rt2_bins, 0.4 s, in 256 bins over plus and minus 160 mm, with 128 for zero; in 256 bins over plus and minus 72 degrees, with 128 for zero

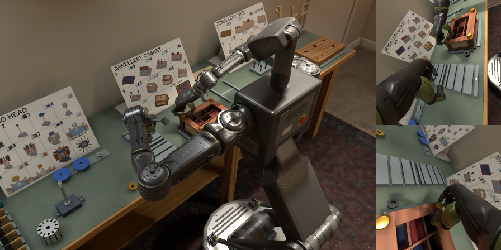R 430 89 80, 1 5 -100, 66 75 5, 13, tips 18 27 107, 18 66 108, 6 44 73, -10 40 63, -22 39 56. L 353 323 159, 0 -1 -100, -64 77 -1, 16, tips 17 -25 107, 18 -69 107, 6 -43 74, -10 -41 66, -21 -39 60. Base. Camera -510 877 1125, 56 -49 -67, -66 -75 -1

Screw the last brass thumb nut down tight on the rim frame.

0 129 128 129 127 124 175 219 128 128 128 128 128 128 128 128 128 128 128 130 128 128 130 128 128 128 128 128 128 213 128 128 128 128 128 128 128 128 128 128 128 128 128 128 128 128 128 128
